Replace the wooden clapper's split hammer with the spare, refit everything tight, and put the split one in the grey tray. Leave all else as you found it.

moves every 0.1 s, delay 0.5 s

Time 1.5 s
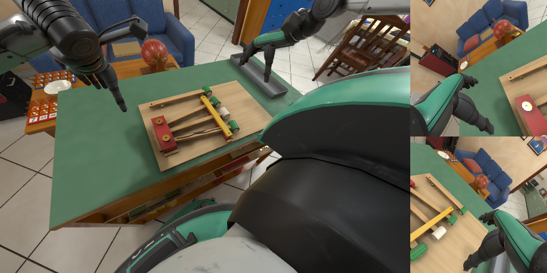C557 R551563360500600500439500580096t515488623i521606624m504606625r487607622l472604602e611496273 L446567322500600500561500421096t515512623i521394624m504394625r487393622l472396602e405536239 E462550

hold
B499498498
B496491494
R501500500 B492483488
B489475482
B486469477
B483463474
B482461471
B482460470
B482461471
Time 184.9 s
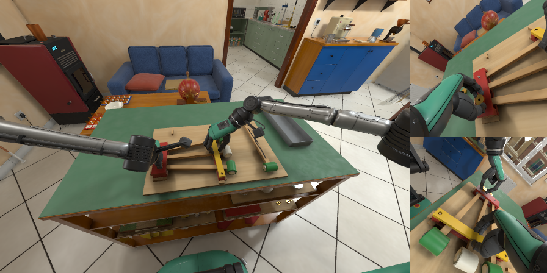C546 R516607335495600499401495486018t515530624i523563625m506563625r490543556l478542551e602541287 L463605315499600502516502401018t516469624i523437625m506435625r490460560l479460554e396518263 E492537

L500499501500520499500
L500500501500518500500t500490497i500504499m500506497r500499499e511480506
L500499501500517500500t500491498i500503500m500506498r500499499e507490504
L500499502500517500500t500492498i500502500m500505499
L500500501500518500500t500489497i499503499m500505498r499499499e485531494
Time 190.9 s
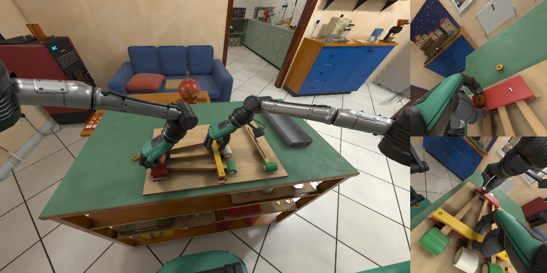C546 R516607335495600499401495486018t514531624i524563625m506564625r490543556l478542551e601540287 L462605316496600498595504532037t515479624i524427625m506427625r490460566l478461560e428519283 E492537

L500500500500504500500t501487496i499505498m500505498r500500497
L500500500500508500500t501485495i499508498m500508497r500500497l501500497
L500499500500517500500m500506498r500500497
L500499500500528500500t500487496r500500497l501500498e495486495
L500499499501542500500r500500497l500500498
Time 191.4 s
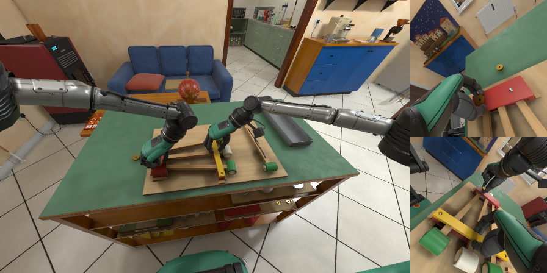C546 R516607335495600499401495486018t514531624i524563625m506564625r490543556l478542551e601540287 L463605316496600498595504531021t515470624i523434625m506434625r490460565l479461559e428519283 E492537

Rt500509498m500496499 L500498499501553500500r500500497l500500498
L500498499500558500500l500500498e469489484
L500498499500558500500r500499497l500499498e459493479
L500499499500558500500e447506473
Re500502500 L500499499500559499500e438521464
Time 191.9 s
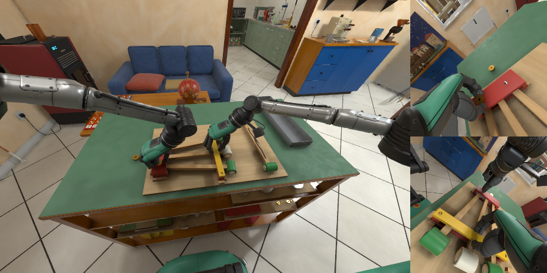C546 R516607335495600499401495486018t514531624i524563625m506564625r490543556l478542551e601540287 L463605316496600500598504481019t516469624i523436624m506435625r490460561l479460555e426514281 E492537

L500500499501559499500m500506498r500499499l500499498e434533454
L499498500501559499500e443530449
L499499499501555499500
L499500499501552498500r500499499
Re500500500 L500499501501543498500e492486483
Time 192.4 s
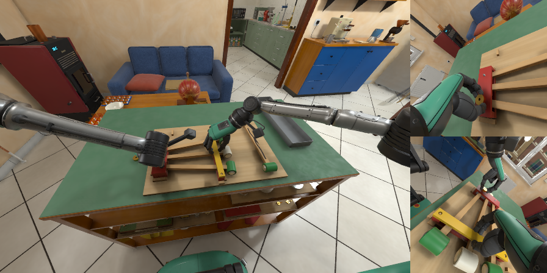C546 R516607335495600499401495486018t514530624i524563625m506563625r490543556l478542551e601540287 L463605316498600501541502409019t516469623i523436625m506435625r490459558l478460553e403515269 E492537

L500498501501531498500
L501499501500523499500
L500499501500520499500
L500499502500520500500e503495503
L500499502500520500500e493518498
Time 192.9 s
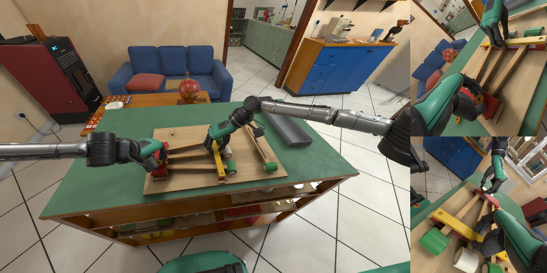C546 R516607335495600499401495486018t514530624i524563625m506563625r490543556l478542551e602540287 L463605315501600502449503414019t515469623i523436624m506435625r490458556l478459551e386520250 E492537

L500500501500525500500e487539494
L499500501500530500500e490546498
L499499501500533500500e496541502
L499500500500537500500
Rt501510497 L499500501500547500500
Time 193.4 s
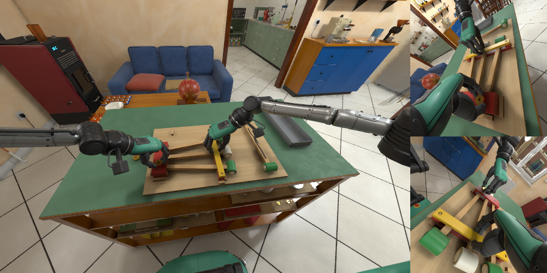C545 R516607335495600499401495486018t514530624i524563625m506563625r490543556l478542551e601540287 L462605315503600501420503440019t516470624i523437624m506436625r490458556l478459551e387516251 E492537

L500500501500555500500
L500500501499559500500
L500500501499560501500t498487496i500505499r499499500e543506543
L501499501499560501500
L501499501499555501500e545497534
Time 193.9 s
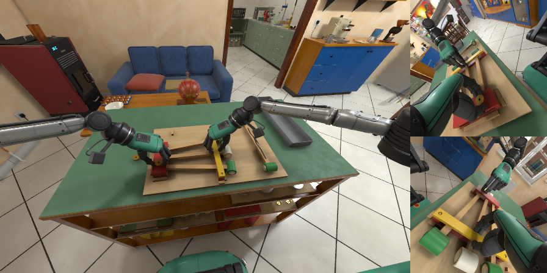C545 R516607335495600499401495486018t514530624i523563625m506563625r490543556l478542551e601540287 L462605316504600500400504501019t516469624i523436624m506435625r490458556l478459551e388534256 E492537

L501499500499544501500
L500499500499529502500
L500499500500514502500
hold
L500499500500501501500
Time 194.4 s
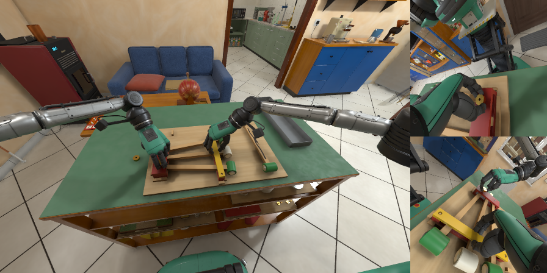C546 R516607335495600499401495486018t514530624i524563625m506563625r490543556l478542551e601540287 L462605316503600496450505587019t516469624i524436625m506435625r490457556l478459551e408538275 E492537

L500499500
Lt499492498i499503499m500504498
L500499500500501501500t500499500i500501500m500501500
L500498500500497501500t500501500i500499500m500499500e499495499
L500497500500488501500t500501500i500498500m500498500
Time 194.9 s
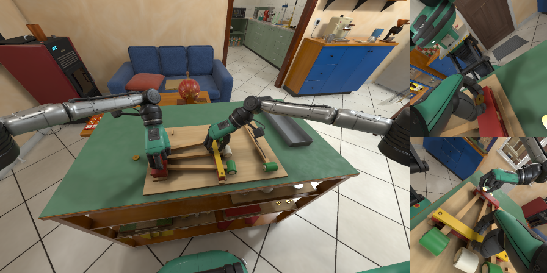C546 R516607335495600499401495486018t514530624i524563625m506563625r490543556l478542551e602540287 L462605316501600495475505597019t516469624i524436625m506435625r490457556l478459551e414537278 E492537

L499496499500474500500t500502500i500498500m500498500
L499497498500458499500t500502500i500497500m500498500e466499479
L499498499501446499500t500506500i500495500m500495500r500501502l500501501
L499499499500441499500i500495500r500503504l500501503e454496461
L499499499500439499500t499505500r501503504l501503504
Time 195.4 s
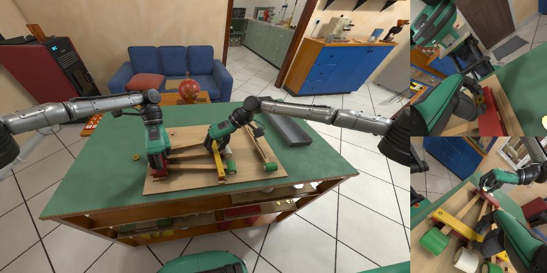C546 R516607335495600499401495486018t514530624i524563625m506563625r490543556l478542551e601540287 L462604316500600496468504595022t516471624i524435625m506433625r490457556l478459551e413536278 E492537

L499499499500439499500i500498500r500501506l501501505e462491456
L500499498501444499500r500500504
L501499498501454499500r500499503l500500502
L501499499501462499500r500500502l500500502e490481481
L501499500500466499500r500500502
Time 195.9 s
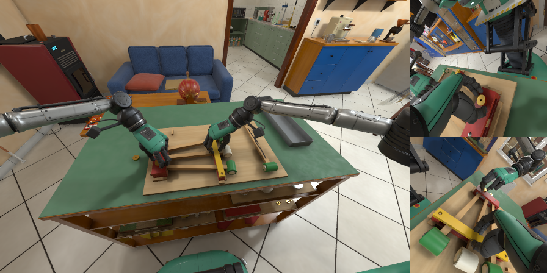C546 R516607335495600499401495486018t514530624i524563625m506563625r490543556l478542551e601540287 L462604316503600498405503531034t515477624i524429625m506428625r490460560l478460554e393535262 E492537

L501499500500468499500l501500502
L502501498500470500500r500500501e496498493
L501500499500471500500
L500500500500470500500
L500498501500465500500
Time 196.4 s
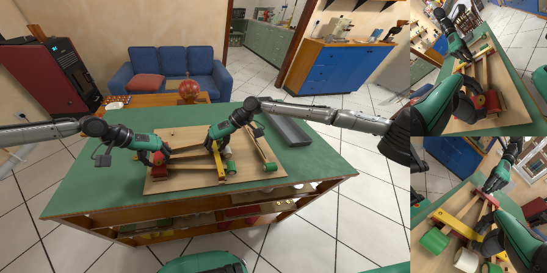C545 R516608335495600499401495486018t514530624i524563625m506563625r490543556l478542551e601541287 L462604316503600501412503452036t515479624i524428625m506428625r490460565l478461558e384527249 E492537

L501500501500459500500
L502499502500454501500
L501500502500447501500
L501500502500442501500e533509545
L501500501500440501500
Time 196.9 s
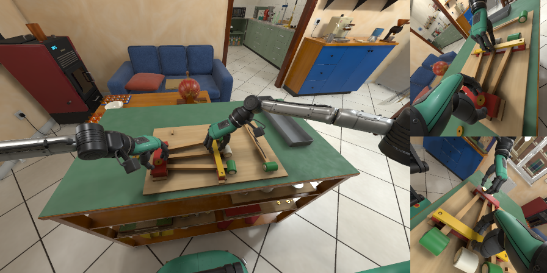C546 R516607335495600499401495486018t514530624i524563625m506563625r490543556l478542551e602540287 L463603315502600502452503412036t515479624i524428625m506428625r490460566l479461559e383527247 E492537

L501500501500440501500e547510545
L501502500499440501500e547507539
Rt502509498m500496498 L500501501498440502500e549491534
L500502500498440502500e551476529
L500502500499443501500e546470521
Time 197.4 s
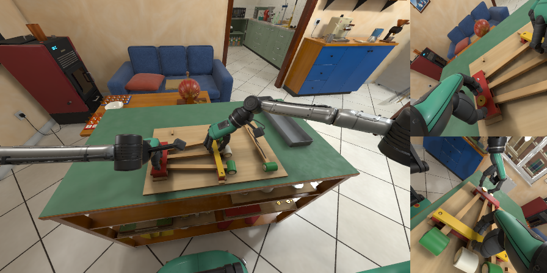C546 R516607335495600499401495486018t514530624i524563625m506563625r490543556l478542551e601540287 L463603316499600503544503410036t515479624i524428625m506428625r490460566l479461559e395533265 E492537

L500502500499454501500e535477513
L500502501499468500500e523485507
L500501500499483500500
hold
hold
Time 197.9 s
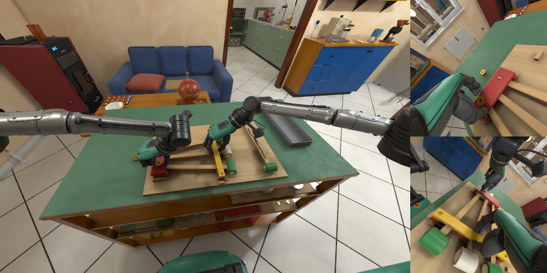C546 R516607335495600499401495486018t515530624i524563625m506563625r490543556l478542551e601540287 L462604316496600501600504495036t515479624i524428625m506428625r490460566l479461559e419527281 E492537

Li500499500
Lt500495500i500505500m500506500
Lt500489500i500511500m500510500
Lt500497500i499501500m500501500
L500500500500501500500i499500500m500501500
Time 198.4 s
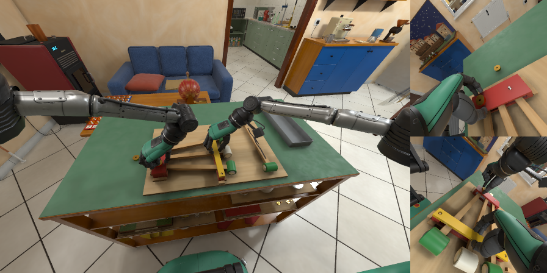C546 R516607335495600499401495486018t515530624i524563625m506563625r490543556l478542551e601540287 L462605316495600499597505525036t515479624i524428625m506428625r490460566l479461559e425524283 E492537

L500500500500504500500t500502500i500504500
L500500500500508500500t500496500i500503500m500503500
L500500500499518500500t501490498i500504499m500505498r500500497l500500498
L501500499500529500500t500497500i500501500m500504500r500500501l500500501e492488495
L501499499500542500500t500497500i500503500m500501500r500500501l500500501
L501499499500552500500t500492498i499506499m500504499r500500499l500499499e480478487
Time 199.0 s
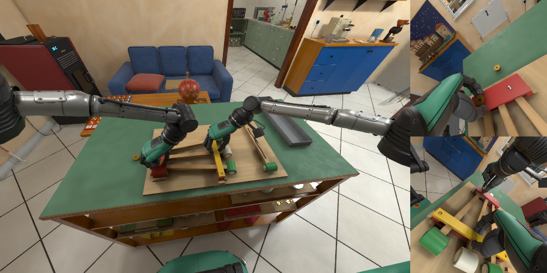C546 R516607335495600499401495486018t515530624i524563625m506563625r490543556l478542551e601540287 L462605316495600499597505522026t515474624i523434625m506434625r490460566l479461559e425524282 E492537

L501500499500557500500t500485496i499508498m500507497r500500497l501500497
L501500499500557499500r500500497l501500497e467481477
L501500499500557499500t501485496i499509497m500508497r500500497l501500497e454496471
Re500500500 L500500498500558499500r500500497e440521461
L500500498500558499500r500500497l500500498e437534452
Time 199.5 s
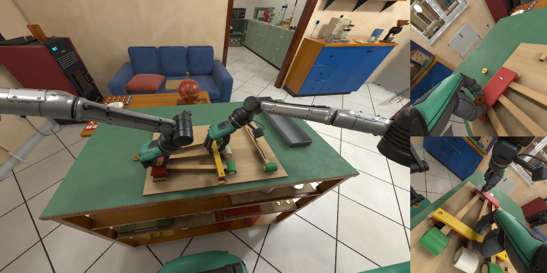C545 R516607335495600499401495486018t515530624i524563625m506563625r490543556l478542551e601540287 L463605316496600501593504463021t516471624i524436626m506436625r490460566l479461559e419517279 E492537

L499500499501557500500m500509497r500500497l500500498
L499500499501553500500
L499500499500549499500r500499497l500499498
L499500500500541498500
L500500500500530498500e504480498
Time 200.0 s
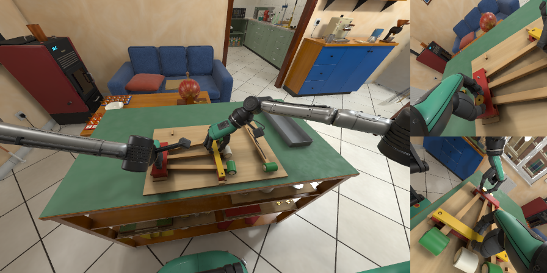C545 R516608335495600499401495486018t515530624i524563625m506563625r490543556l478542551e601540287 L463605316499600502514502401018t514470624i524438625m506436625r490460561l479461555e395520262 E492537

L500500500500522499500i499507498r500499499l500499499
L500500501500519500500t502488496i499506498m499508497e510482506
L500500502501518500500t503486496r499499499l500499499e501502502
L500500502501518500500t502490497i499504499m500506498r499499499
Re500499500 L499500501500523500500t501487496i499504499e486538494
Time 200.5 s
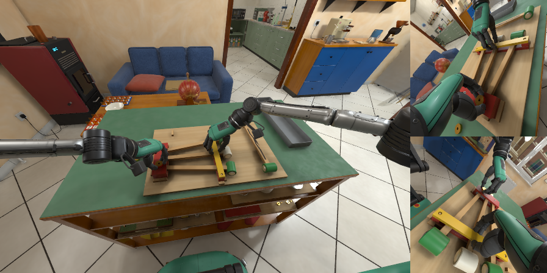C545 R516608335495600499401495486018t515530624i524563625m506563625r490543556l478542551e601540287 L463606315502600502438503422018t514470624i524438625m506436625r490459557l479460552e387517251 E492537

L499500500500530500500t500485496i499506499m500506498r500499499e488548496
L498500501500535500500t500483495e495547502
L498501501500539500500i499507498m500507497
L499501501500548500500
L499501502500555500500t500485496
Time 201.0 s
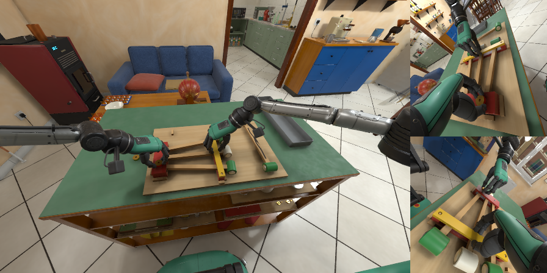C546 R516607335495600499401495486018t515530624i524563625m506563625r490543556l478542551e601540287 L463605316503600502414504449019t516472624i524438625m506437625r490458556l478458551e387520251 E492537

L500501502499558500500e536509541
Ri500496499 L500500502499559501500
L500500502500559501500e546501539
L501500502500554501500e544496532
L501500502500543502500
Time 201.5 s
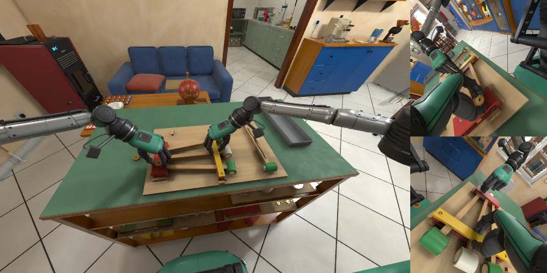C545 R516607335495600499401495486018t515530624i524563625m506563625r490543556l478542551e601540287 L462605316504600499403504525018t516470624i524438625m507436625r490457556l478458551e391536260 E492537

L500500501500529502500
L500500501500514502500e513496507
hold
Lt499487496m499507497
Lt499486496
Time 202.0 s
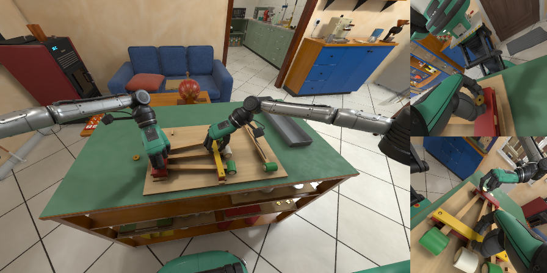C546 R516607335495600499401495486018t515530624i524563625m506563625r490543556l478542551e601540287 L462605316503600495465505593019t516471624i524438625m507436625r490457556l478458551e412537277 E492537

Lt499491498i499504499m500505499
Lt500499500i500501500m501501500
L500499500500497501500t500501500i500499500m501499500
L500498500500488501500t500501500i500499500m500499500
L500497500501475500500t500502500i500498500m500498500
L499497499501459500500t500502500i500497500m500498500e467498480
L498497499500447499500t500506500i500492500m500493500r500501502l500501502
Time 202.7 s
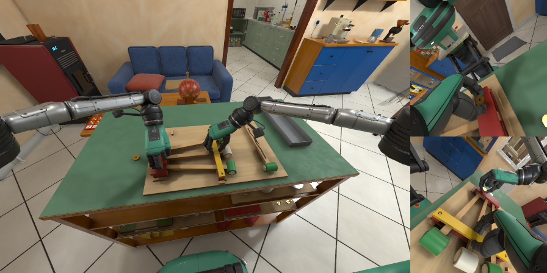C546 R516607335495600499401495486018t515530624i524563625m506563625r490543556l478542551e601540287 L462605316501600495476505597019t516471624i524437626m506436626r490457556l478458551e415536279 E492537

L498498499500442499500r500501503l500501503e455496463
L499499499500441499500t499504500i499495500r500502507l501503504
L500499498501441499500r500500505l501501505e463490458
L501500498501445499500r500500503
L501498499501453499500r500500502l500500503
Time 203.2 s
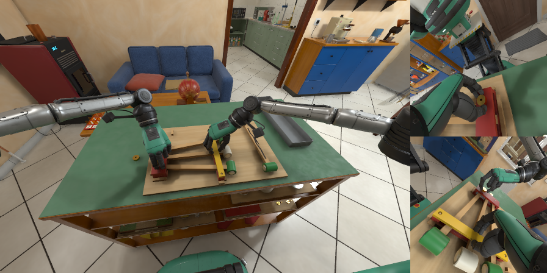C546 R516607335495600499401495486018t515531624i524563625m506564625r490543556l478542551e601540287 L462604316502600496437504577026t516474625i524434626m507433626r490457556l478458551e402535271 E492537

L501499499500460499500r500500502e488483479
L501500499500464499500r500500502l500500502
L501500499500467500500r500500502e497484491
L502499499500470500500e496497492
Re501503499 L502499499500471500500r500501501
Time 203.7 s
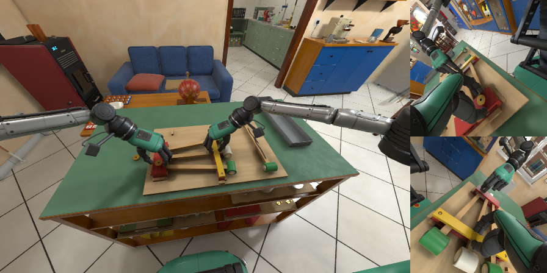C545 R516607335495600499401495486018t515531624i524563625m506563625r490543556l478542551e601540287 L462604316503600500402503479037t515479625i523427626m507427626r490459563l479461558e386531252 E492537

L501500500500469500500
L500500501500464500500
L500499502501460500500
L501500501501455501500
L501500501500449501500e522506535
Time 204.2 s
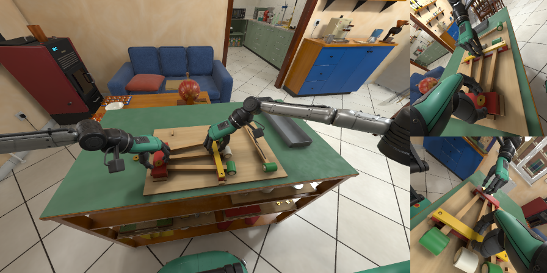C545 R516608335495600499401495486018t515531624i524563625m506563625r490543556l478542551e601540288 L463604315503600502427503432037t515479625i523427626m507427626r490459566l478461559e383526248 E492537

L501499502500444501500
L501499502500441501500e541506548
L501500501500441501500
L500501501499442501500e545511538
L500502500498442501500e548496534
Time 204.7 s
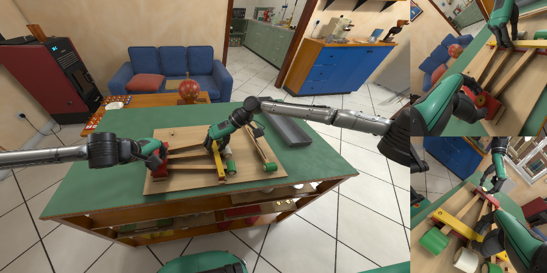C545 R516607335495600499401495486018t515531624i524563625m506563625r490543556l478542551e601540287 L463604315500600503490503401037t515479625i523427626m507427626r490460566l478461559e388531255 E492537

L501503500498442501500e551478530
L501502500499447502500e546471522
L500502500499458501500e533479513
L499501500499473500500e521487507
L499501500499488500500
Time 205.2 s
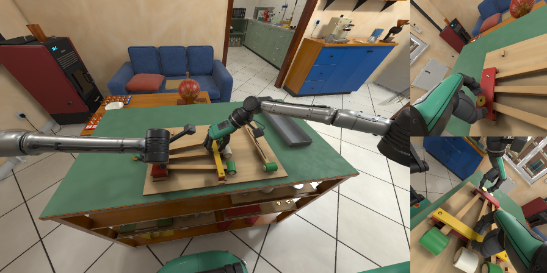C546 R516607335495600499401495486018t515531624i524563625m506563625r490543556l478542551e601540287 L463604316498600502581503441037t515479625i523427626m507427626r490460566l478461559e409534276 E492537

hold
hold
L500500500500499500500t500494500i500506500m500506500
L500500501500498500500t500489500i500511500
Lt500495500i500506500m500507500
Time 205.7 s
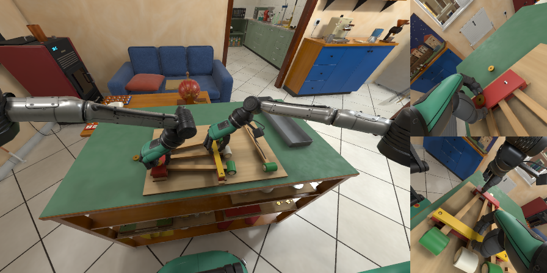C546 R516607335495600499401495486018t515531624i524563625m506564625r490543556l478542551e601540287 L463605316496600499599504511037t515479625i523427626m507427626r490460566l478461559e423524282 E492537

L500499500500500500500t500495500i500506500m500507500
L500500500500503500500t501496499i500503499m499503499
L500500500500507500500t501490497i499506498m499504497r500500498l501500498
L500500500500517500500t501488496r500500497
L500500500500528501500m500504498r500500497l501500497
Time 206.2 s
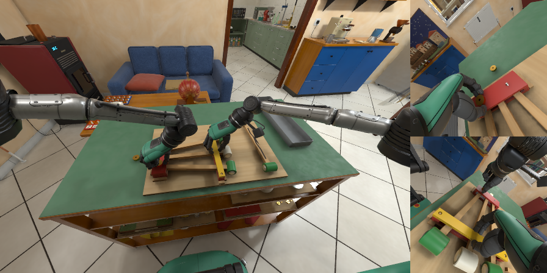C546 R516607335495600499401495486018t515531624i524563625m506564625r490543556l478542551e601540287 L462605317496600499599505513023t515472625i524435626m507433626r490460566l478461559e424525282 E492537

L500499500501540501500t500489497i499507498m500505498r500500497e485484491
L500499499501550501500m500506498r500500497l501500498
L500499499500555500500t499488497i499507498r500500497l500500498e472479481
L500499499500556500500t499487496i499508498m500506498r500500497l500500498
Re500501500 L500499499500556500500t499485496m500507498l500500498e454499468
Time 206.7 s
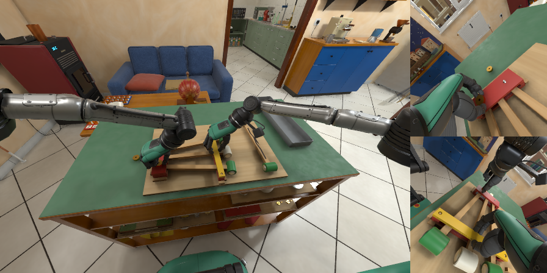C546 R516607335495600499401495486018t515531624i524563625m506564625r490543556l478542551e601540287 L463605316495600500599505489020t516470624i523436625m506435625r490460563l479461557e421523281 E492537

L500499498500557500500r500499497l500499498e444518459
L499499498500556500500l500499498e445527453
L499499499500555500500e455522453
L499499499500550499500
L499500499500545499500t499486496m501508497r499499499l500499499
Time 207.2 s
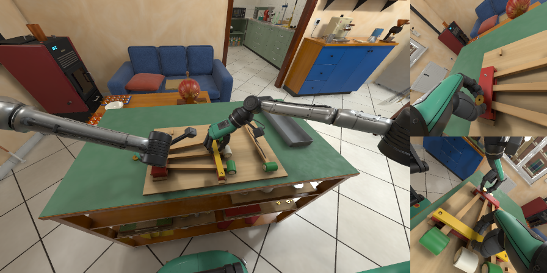C546 R516607335495600499401495486018t515531624i524563625m506564625r490543556l478542551e601540287 L463605316497600503547504412019t516470624i524438625m505435625r490460559l479460554e405515270 E492537

Re500502500 L500500500500540499500e498481490
L500499500500532498500
L500499501500524499500r500498499
L499499502500521500500t500488496i499506498m500507497e505492504
L500499502500521500500t500490497i499505498m500506497
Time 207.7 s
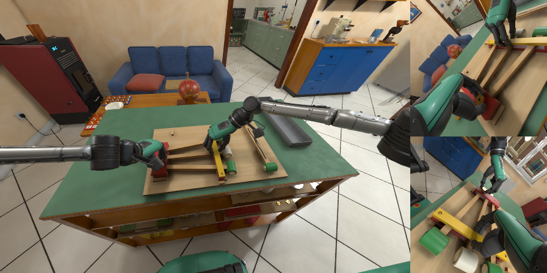C545 R516607335495600499401495486018t515531624i524563625m506564625r490543556l478542551e601540287 L463606315500600503456503410018t515469624i524437625m505435626r490459557l478459552e386522251 E492537

Re500501500 L500500501500521499500t500489497m500506498e490529496
L499500501500527500500t499487496i499506498e489540496
L498500500500535500500t498485496m500506498e495544502
L499500500500540500500t498484495i499507498
L499500501500546499500m500507497
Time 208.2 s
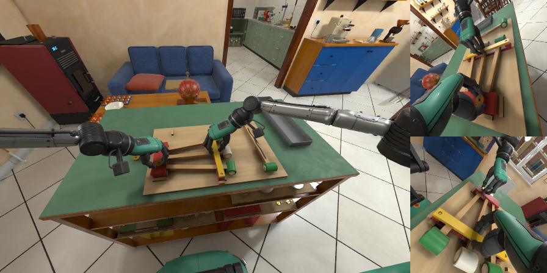C545 R516607335495600499401495486018t515531624i524563625m506564625r490543556l478542551e601541287 L463605315503600502420503440019t515470624i524438625m506436625r490457556l478458551e388516252 E492537

L500500501500553499500t497486496
L500500501500557500500e533510539
L500500502500557500500
L501500503500557501500e544502539
L502499503500556501500t493487496
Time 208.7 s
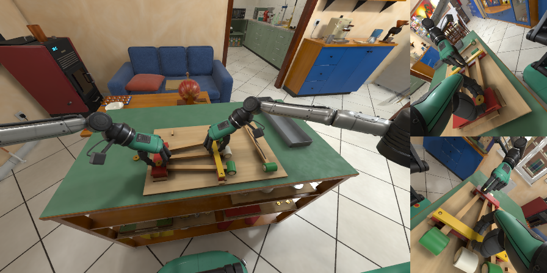C545 R516608335495600499401495486018t515531624i524563625m506564625r490543556l478542551e601541287 L462606316504600499401504509018t517469624i524438625m506435625r490457556l478458551e388533256 E492537

L502499502500547501500e539494526
Rt501510497m499497499 L502499502500535501500t489488495
L502499501501520502500
hold
hold
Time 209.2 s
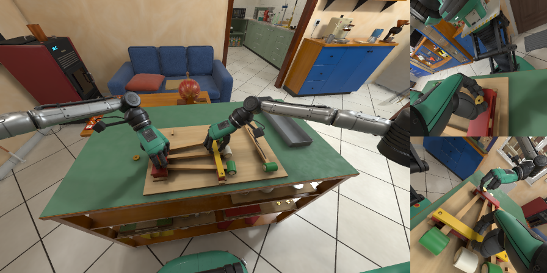C546 R516607335495600499401495486018t515531624i524563625m506563625r490543556l478542551e602540287 L462605316503600496447505585015t521468624i524439625m506436625r490457556l478458551e407537274 E492537

L503499502501501501500t492492498i499502499
L503498502501500502500t496497499i500501499m500502499
L503497502501492501500t500501500i500499500m500499500
L503497501501480501500i500499500m500499500e487497493
L502498501501464500500t498502500i500499500m500499500
